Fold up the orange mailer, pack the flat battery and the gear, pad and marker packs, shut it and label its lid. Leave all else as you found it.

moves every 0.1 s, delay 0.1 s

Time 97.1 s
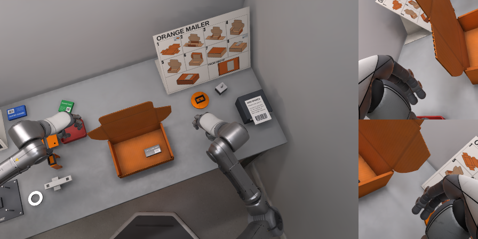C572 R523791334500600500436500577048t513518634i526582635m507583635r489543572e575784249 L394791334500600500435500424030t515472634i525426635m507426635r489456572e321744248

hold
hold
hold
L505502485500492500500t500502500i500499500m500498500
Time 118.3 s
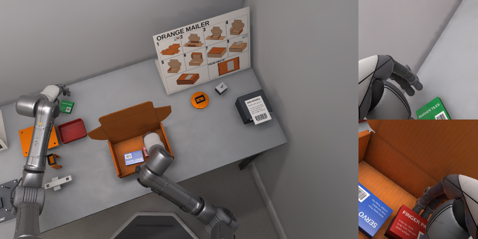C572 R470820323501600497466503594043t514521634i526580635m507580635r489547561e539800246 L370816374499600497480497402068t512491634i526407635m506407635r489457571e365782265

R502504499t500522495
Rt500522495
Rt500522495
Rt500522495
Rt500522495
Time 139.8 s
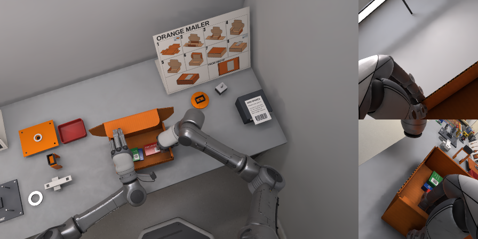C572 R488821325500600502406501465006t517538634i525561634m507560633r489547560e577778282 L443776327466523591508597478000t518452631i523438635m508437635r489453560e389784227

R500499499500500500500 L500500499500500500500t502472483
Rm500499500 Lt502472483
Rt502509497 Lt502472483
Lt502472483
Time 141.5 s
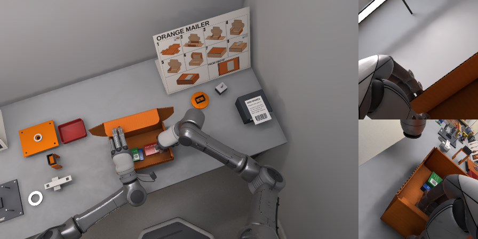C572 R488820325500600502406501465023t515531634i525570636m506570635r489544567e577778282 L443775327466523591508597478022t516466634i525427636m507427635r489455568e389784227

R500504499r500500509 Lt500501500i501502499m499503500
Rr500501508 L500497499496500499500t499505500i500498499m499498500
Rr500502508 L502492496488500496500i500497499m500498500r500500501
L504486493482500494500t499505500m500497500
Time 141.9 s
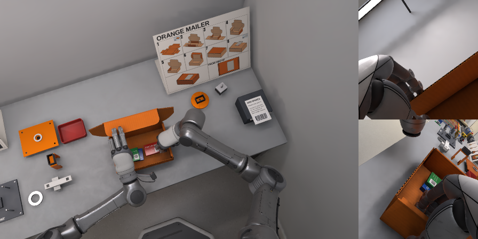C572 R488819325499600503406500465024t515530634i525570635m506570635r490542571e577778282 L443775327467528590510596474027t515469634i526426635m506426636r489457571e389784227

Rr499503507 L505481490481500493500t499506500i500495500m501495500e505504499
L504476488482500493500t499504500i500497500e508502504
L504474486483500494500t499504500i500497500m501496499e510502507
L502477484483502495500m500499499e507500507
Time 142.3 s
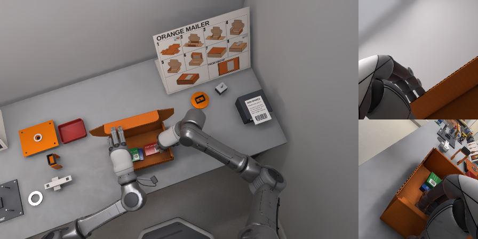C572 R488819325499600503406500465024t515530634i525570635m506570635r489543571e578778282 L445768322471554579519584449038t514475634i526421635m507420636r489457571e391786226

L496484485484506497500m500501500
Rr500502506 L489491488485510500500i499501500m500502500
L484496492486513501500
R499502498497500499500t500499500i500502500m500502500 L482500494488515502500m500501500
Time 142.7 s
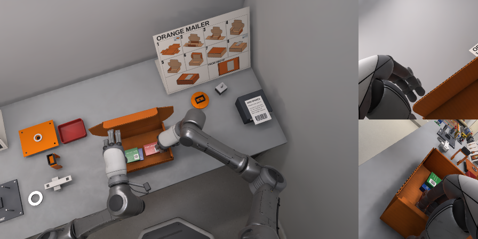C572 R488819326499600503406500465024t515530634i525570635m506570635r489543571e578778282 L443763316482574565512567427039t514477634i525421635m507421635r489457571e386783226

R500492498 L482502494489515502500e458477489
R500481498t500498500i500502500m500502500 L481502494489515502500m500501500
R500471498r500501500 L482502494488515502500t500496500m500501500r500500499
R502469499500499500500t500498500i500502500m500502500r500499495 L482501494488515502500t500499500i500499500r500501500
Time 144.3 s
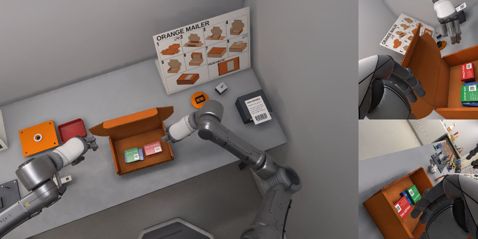C572 R494798334473593525417491444032t515527634i525575636m507575635r489544571e590771281 L415771307504599516431515430036t514475634i526422635m507423635r489456571e340723213

R506496505507494506500 L492508499509515505500t500498500i500501500r500501500
R506496506507494506500t500499500 L495509499511514505500t500502500r500500501
R506496506507494506500 L495508500513513504500
R507495506508495506500 L496508500513513504500
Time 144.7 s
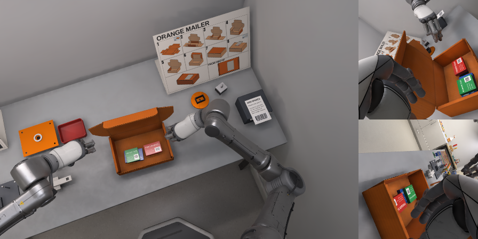C572 R496796337464588531423490437032t515527634i525575636m507575635r489544571e591771280 L413774308502596529418518446034t515474634i526423635m507424635r489457571e340722211

R507496506508495506500 L496509500513513505500
R507496506507495506500i500501500m500501500 L496509500514513505500
R507496507507494506500e499503498 L495509500514513504500
R506495507507494506500 L495509500513513504500
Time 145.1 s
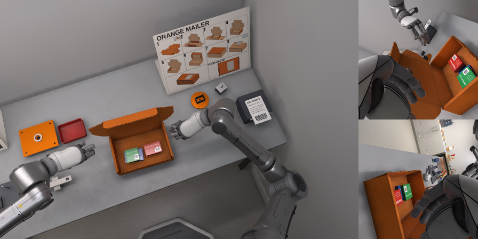C572 R499794340454581537429491431033t515526634i525575636m507575635r489544571e594771277 L411778309503588547408521467035t514475634i526423635m507423635r489457572e339722207

R506496507507495506500 L496508500513513504500
R507496506507495506500t500499500 L496508500513513504500
R507496506507494506500 L495509500513513505500
R507496507508494506500 L495509500513513505500
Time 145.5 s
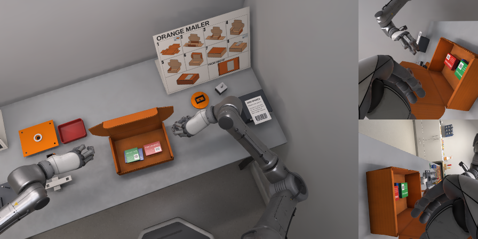C572 R501792343444572540435492424034t515526634i525576636m507576635r489544571e594772276 L409781310508578562403519489035t514475634i526423635m507423635r489457572e338719206

R506496507508495506500 L495509500513513505500
R506496507507495506500m500501500 L496508500514514505500
R506496506507494506500 L495508501514514505500
R506496507507494505500 L495509501513513504500
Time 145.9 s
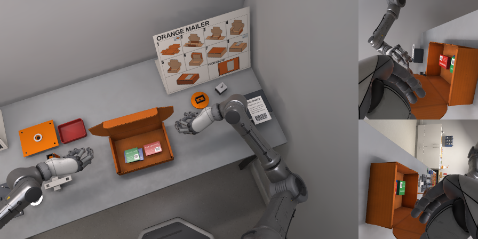C572 R503791347434562543442495418035t514525634i525576636m507576635r489544571e594772275 L407785311516566574401512511035t514475634i526423635m507423635r489457572e338724204

R506496507507495505500 L495509501513513504500
R506496506507495506500i500501500 L495508501512512504500
R505497504505496504500 L496506501510509503500
R503498503503498503500 L498504501507506502500
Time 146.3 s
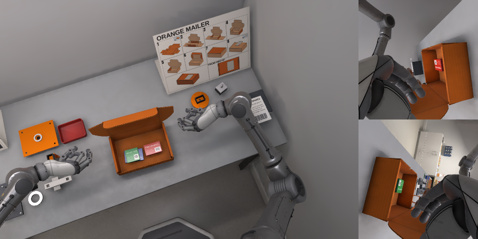C572 R505789349426552543449499414035t514525634i525576636m507577635r489544571e593773276 L405788312527553581405503530035t514475634i526423635m507423635r489457572e341737201

hold
R501499499501500500500
L500499499500500501500
hold
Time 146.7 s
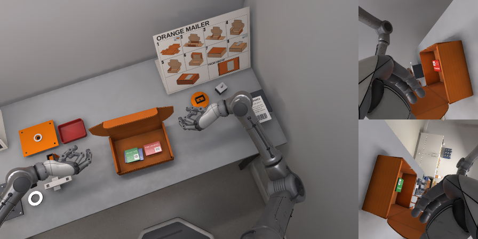C572 R505789350425550543450500413035t514525634i525577636m507577635r489544571e593773276 L405789313529550582406501534035t514475634i526423635m507423635r489457572e342741201

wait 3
L501499499
R500499499 L502499499
hold
hold
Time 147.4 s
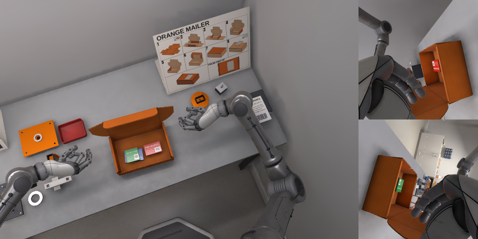C572 R505789350425550543450500413035t514525634i525577636m507577635r489544571e593773276 L405789313529550582406500534035t514475634i526423635m507423635r489457572e342740201

hold
R494501514500493500500 L497500514500506500500e507506521
R487503526500487501500t500501500i500498500m500498500 L494501529500513500500e515512540
R478503522501485503500t500503500 L494502537500516500500t500497500i500501500m500502500r500500499e521514551
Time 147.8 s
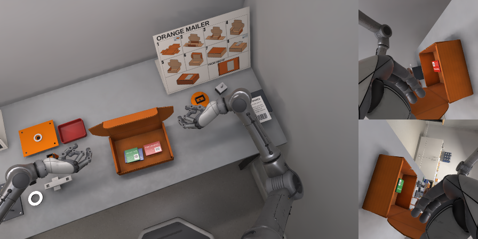C572 R503789355421549536459500409035t514525634i525576636m507576635r489544571e587770284 L404789318536550579409500542035t514475634i526423635m507423635r489457572e345743208

R473502507502486504500t501512497i500493498m500494498r500500498 L499503534500516500500t500500501i500500501m500501500e523510550
R476499495502489504500t500502500i500497500m500498500r500499500 L511499524503515499500e524510546
R482497492502492503500t500502500i500496500m500496500r500500501 L521498515504514497500t501490498i499505499m500505499r500500499e524510538
R487498494501495502500t500499502m500497501r500500501 L523499509504511497500t500498500i500503500m500501501r500500501e520508529
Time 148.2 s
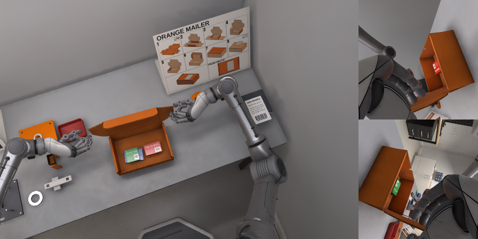C572 R493790356413544524473500404024t516532633i525572635m507572635r489543571e578769290 L407790329552547571419500559034t514475634i526423636m507425635r489457571e351746223

R491499497500497502500i500496500m500496500 L519500507503507498500t501496500i500505500m500504500r500500501
R495500498500498501500t500503500m500497500 L514500504502505499500t500499501i501504500m500504500
Rt501509498i500495499m500496499r500500499 L510500502501503499500i500505500m500505500
Rt500501500i500499500m500499500r501500500 Lt500496499i500503499m500502499r500500499
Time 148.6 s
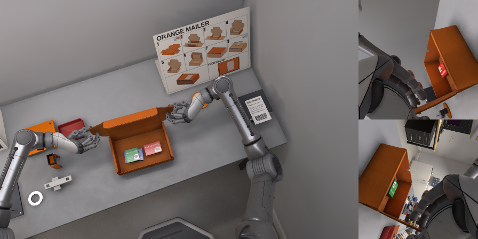C572 R490790355412542520478500402019t516533634i525568635m507568635r489544571e574769292 L414790332561542567426500568023t515469634i526430635m507430635r489457572e358749231

Rt500506498i500498499m500498499r500500499 Lt501485496i499508498m500507498r500500497
Rt501512497i499495499m500494498r500500497 L500498499t500498500i500502500m500502500r500500499
Rt500500501i500499501m500498501r500500501 Lt500500501i500502501m500503501r500500501
Rt500498502i500499501m500498501 Lt499508502i500501501m500502501
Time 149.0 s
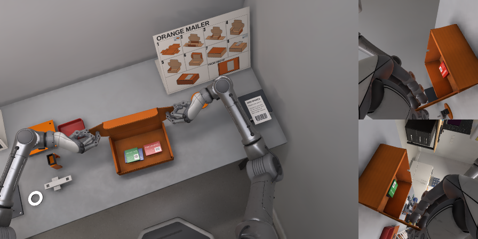C572 R490790355412542520478500402006t517542632i525563634m507564634r489544569e574769292 L415790332562542567426500568012t516463634i525434635m507434635r489457570e358749232

Rt498492502i501498501m500503501r500500502 Li500504500m500504500
R500499499i500495500 Li500505500m500505500
Ri500495500 Li500505500m500504500
Ri500495500 Li500505500m500505500
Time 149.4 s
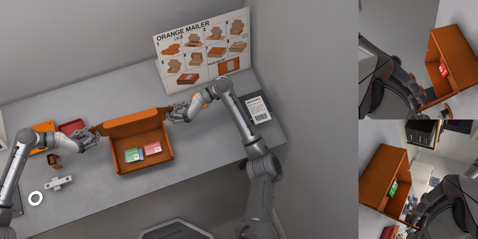C572 R490790355412542520478500402013t516534634i526561636m507566635r489544571e574769292 L415790332562542567426500568013t516468634i525439636m507439635r489457571e358749232

Ri500495500 Li500505500m500505500
Rt501513497i499495498m500495498r500500499 Lt500498500m500503500
Rt503527490i497489494m500488495r500500497 Lt501487497i499505498m500504498r500500499
Rt505538482i496484491m499483492 Lt503474491i497510495m499509494r500500497
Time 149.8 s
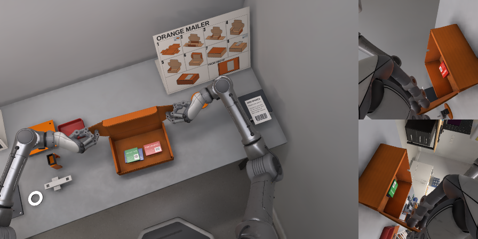C572 R490790355412542520478500402003t517541633i525557635m507562633r489544570e574769292 L415790332562542567426500568005t516466634i525445635m507443635r489456571e358749232

Rt503532484i496481490r500500497 Lt504464484i496515492m498516490
R500499498500502500500t503530485i494480490m499488494r500500497 L500500498500499501500t503467484i496516491m498517489r500500497
R501500493500508500500t503530485r500500497 L503500494500493501500t503468485i496517491m498518489r500500497
R501499487500515500500t503530485i497479490r500500497 L506500489500485500500t503468485i496517492r500500497
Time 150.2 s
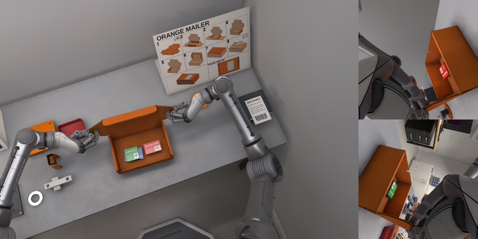C572 R490790354413542524474500403000t517543633i526557634m507558632r489544566e576771290 L415790331559543568424500565000t517460633i525446634m507444634r489456567e357749230

R500500483501518500500t503531485r500501497 L508499485501481500500t503468485m498518490r500500497
R499500482501519500500t503531484i494481491r500501497 L509500486501480500500t503467485i495515493r500499497e484498469
R498500484500519500500t503531485r500501497 L510500488500480500500t503467484r500499497
R497500484500519501500t502531485 L511501489500481500500t503467484i495515492r500499497
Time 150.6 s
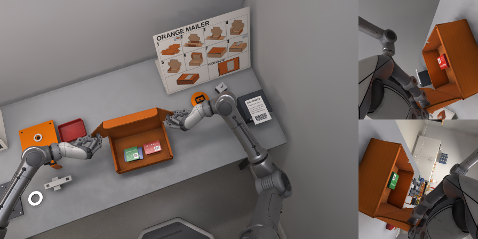C572 R490789349422543546450500414000t517542633i526556635m507558632r489545562e585778276 L418789327538543582410499543000t517460633i525447634m506444634r489456563e350748217

R495501484500519501500t502531485r500501498 L512502489500481500500t503467484
R494501484501518501500t502531485 L512502490501481500500t503467484i496516492r500499498e488475497
R494501487501515501500t502531485r500502499 L512502492501486499500t502468484e495492496
R494500490501511501500t502531485 L512501493501490497500t502467484r500498499e505522488
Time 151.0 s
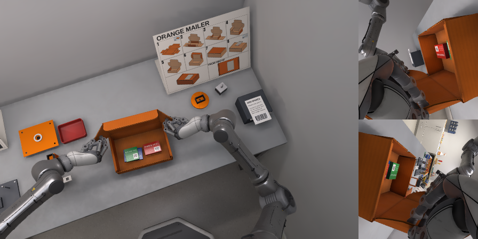C572 R489790344434542562432500427000t517543633i526555635m507558632r489546561e587784266 L422790324518543588402498521000t517460633i525447634m506445634r489455561e346741214

R493500492500509500500t502531485 L513500494501492498500t502467484i495514492e513543482
R493500492501509500500t502531485 L512500495502491499500t502467484m499515491e521554479
R493501491501511501500t502530485 L512500496502489499500t502467484e532565476
R491501488501514501500t502530485 L514501495502485499500t502468484e547576473
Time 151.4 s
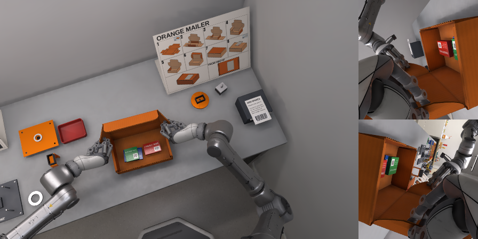C572 R487790342443542571422500437000t517543633i527556635m507557632r489547560e586789258 L425790323508542590400499509000t517460633i527447634m506446634r489453560e350754208

R488502487502517501500t502530485 L515501495502482500500t502468484i494515492
R486502488502519501500t501530485i494481490 L515501497503480500500t501468485
R487503487503518502500t501530485 L515503496505481500500t501469485i494517491
R491507485506514502500t501530485i494480490 L514507493507484501500t501470485i497519490m499515490
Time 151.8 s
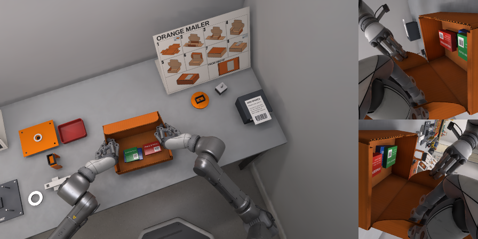C572 R483790338461539583409500458000t518543632i526556635m507557632r489547560e574798245 L431791322486540591401500485000t517459632i523446634m506446634r489453560e371783199

R496512482508510503500t501529485 L512512487509489502500t501470485
R501516480510505503500t501529485 L510516482510494502500t500470486i495518491
R504520480512501503500t501529486 L507520481512499503500t500470485m498514491
R506524483513497504500t501528486i494479489m499491495 L504524482514502503500t500470486
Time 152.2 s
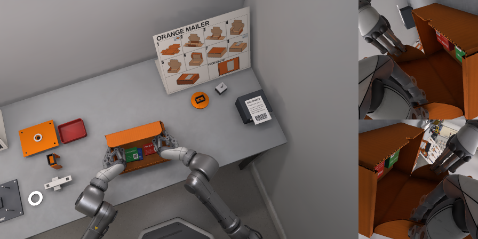C572 R483796331470524592405500469000t518544632i526557635m507557631r489547560e567803223 L434796316474525593404500473000t517459633i526446635m507447633r489453560e395799183

R506525487512496504500t500529486 L502524485513503503500t500469485m498513492
R506521491510496503500t500529486 L501520489510503503500t500469485
R504514494506497502500t500529485 L500513493506502502500t500469485i494517491
Rt500529485m499492496 Lt500469485
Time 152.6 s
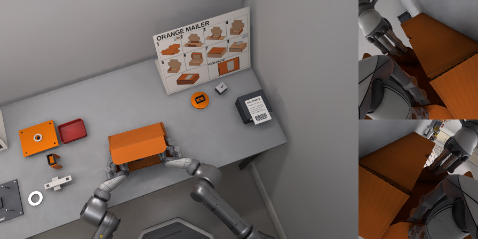C572 R485802327465509593407500465000t517543633i526556635m506557631r489547560e579800222 L435802312477510597403499477000t517460633i526446634m506447633r489453560e398800175

Rt500530485 Lt500469485
Rt500530485 L500500499500500499500t500469485
Rt500530485m500491496 Lt500469485
Rt500530485 L501501499t500469485m499513493
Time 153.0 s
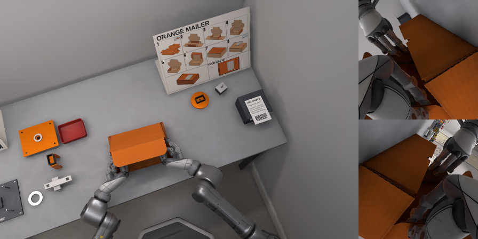C572 R485803327464508593407500464000t517543633i526556635m505557631r489547560e583798223 L435803311477508597403500477000t517460633i526446634m506447633r489453560e399800174

Rt500530485 Lt499469485
Rt499517493i496489495m500495498 Lt499469485
Rt500502500i500499500m500499500 L500500499t499469485i494518491
Rt500499500i500501500m500501500 Lt499469485
Lt499469485i494518490
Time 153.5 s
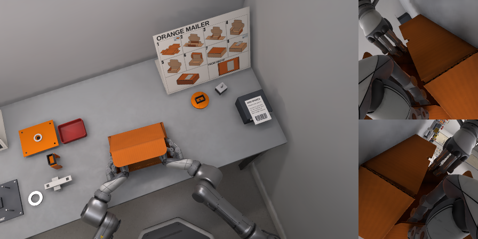C572 R485803327464508593407500464000t517541633i526556635m506557632r489547560e583798223 L435803311477508597403500477000t517460633i525446635m505447633r489453560e399800174

Rt500500499i500501499m500501499 Lt499469485
Ri500501500m500501500 Lt499469485
Rt500497499i500505500m499504500 Lt498469485
Rt499493500i500510500m500509502r500498505 Lt498469485
Rt499492501i500510500m501510503r500497507 Lt498469485
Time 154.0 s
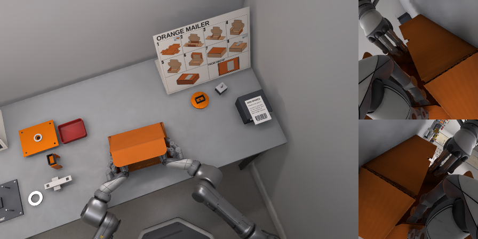C572 R485803327464509593407500464004t517539633i526559635m506559631r489547560e583798223 L435803311477508597403500477000t517460633i526447634m505447633r489453560e399800174

Rt499495502m501507503r500497507 Lt498469485
R503500489t499496501i499505500m501506502r500499506 Lt498469485
R509500469i499504500 Lt498469485
R516498457499502501500t499497500m500504500r500500503e509493452 Lt497469485m500512493
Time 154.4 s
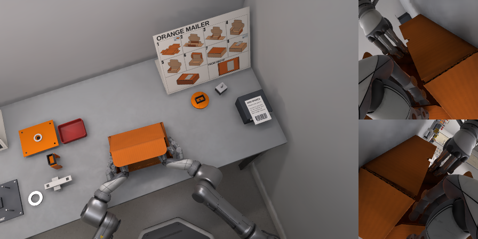C572 R486804324464509593407500464023t515531634i526570635m506571635r489544569e585797218 L435803311477508597403500477000t517460633i526447634m505447633r489453560e399800174

R522494461495505504500t499495500i500504500m500504500e501493446 Lt497469485
R523491477491508507500t499496500e491496453 Lt497469485
R522489495489510508500t499496500i500505500m500503500e480502466 Lt497469485m499511494
R519488507488511509500 Lt497469485
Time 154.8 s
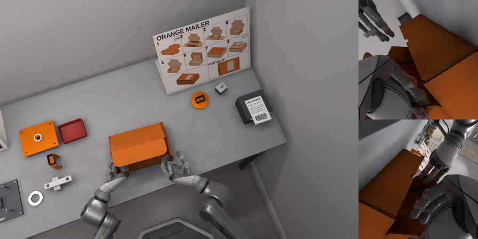C572 R494802311469514594405493470031t515527634i526574635m507575635r489544571e584795201 L435803311477508597403500477000t517460633i526447634m506447633r489453560e399800174

R516486512487512509500t499496500i500504500m500503500 Lt497469485
R514483512487512509500e461509489 Lt497469485m497509496
R512480511487512509500t499496500i500503500m500504500e466508497 Lt497469485
R509477511487512509500e468509504 Lt497469485m497509495
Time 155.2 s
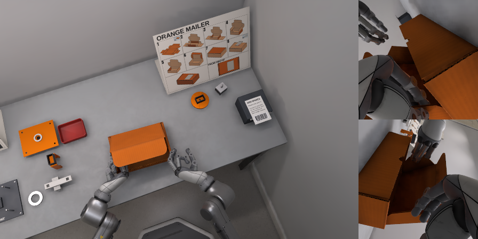C572 R502797315482529594403477488039t514523634i526578635m507578635r489544571e571799194 L435803311477508597403500477000t517460633i526447634m508447634r489453560e399800174

R507474512487512509500t499496500i500504500m500504500e466510510 Lt496469485i494518490m498511494
R506473511487511509500e468509515 Lt496469485m499512493
R505473511487511509500t499496500i500504500m500504500e472508521 Lt496469485m501514492
R505473511487512509500t500498500m500502500e477508527 Lt496469485m502514491
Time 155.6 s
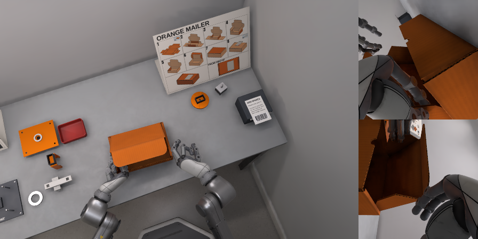C572 R505788320492545589407464510047t513519634i526582635m507582635r489544571e558802198 L435803311477508597403500477000t517460633i526447634m503447634r489453560e399800174

R504473511487512509500t499496500i500504500m500504500e498507538 Lt496469485m499511494
R501474509487512509500t500498500i500502500m500502500e526503549 Lt496469485
R497478508487511509500t499496500i500503500m500504500e538498557 Lt496469485m500512493
R490481505488511509500t500498500m500502500e521497555 Lt495469485m501514492
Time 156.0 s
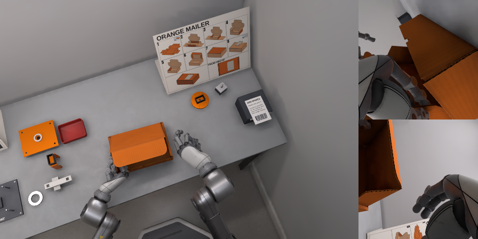C572 R507776324500563577417456535055t513516634i526586635m507586635r489544571e562805220 L435803311477508597403500477000t517460633i526447634m503447634r489453560e399800174

R482485502488511509500t500498500i500502500m500502500e493499546 Lt495469485
R475489499487512509500t500499500e475500539 Lt495469485i494519490m500511494
R470492497487511509500e470499538 Lt495469485m498508496
R468493497487511509500e469497539 Lt495469485m497507496
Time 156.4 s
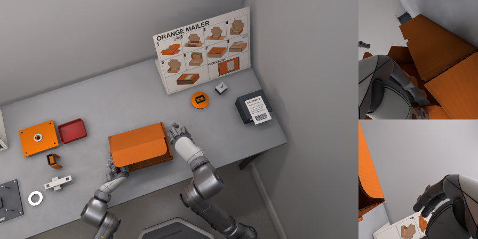C572 R500772325502575566429455554059t513514634i526588635m507588635r489544571e558804233 L435803311477508597403500477000t517460633i526447634m508447634r489453560e399800174

R469493497487511509500e470494539 Lt495469485m497508496
R469493496487511509500e470491538 Lt495469485i495519489m499511494
R469493495486511509500e470489537 Lt494469485m499512493
R469493496486511509500e470487536 Lt494469485m499510494
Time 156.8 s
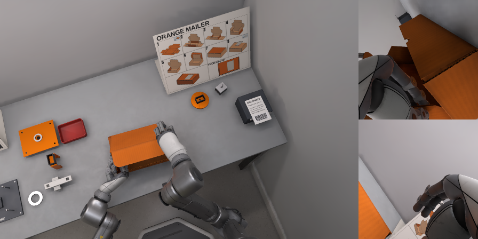C572 R487770323501586550445458573059t512513634i526588635m507589635r489544571e546802249 L435803311477508597403500477000t517460633i525447634m507446634r489453560e399800174

R469493497487510509500e463488526 Lt494469485m497507496
R467496496487510509500e455491511 Lt494469485
R463501494488510508500e453492500 Lt494469485m497508496
R464507493491508506500e471493502 Lt494469485m498510495
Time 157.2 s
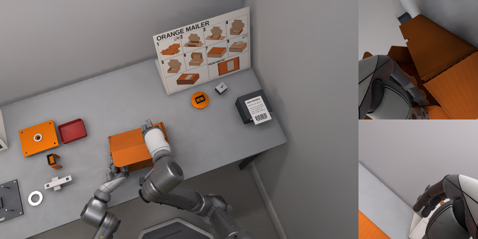C572 R473768321496594533463468587059t512513634i526588635m507589635r489544571e530798259 L435803311477508597403500477000t517460633i525447634m507446634r489453560e399800174

R472512493495504503500e491497504 Lt494470485m499511494
R484512495e501500501 Lt494470485
R494506497 Lt494469485
Lt494469485i495518490m497508496
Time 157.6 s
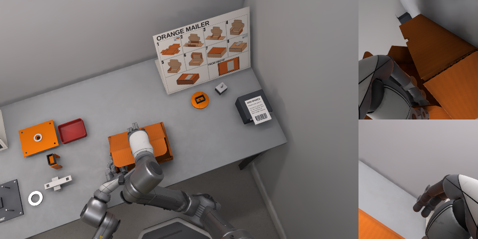C572 R461772318493597525472475592059t512513634i526588635m507589635r489544571e523796259 L435803311477508597403500477000t517460633i525447634m509447634r489453560e399800174

Lt494469485
Lt494469485
Lt493470486m498510495
Lt493470485m498510494
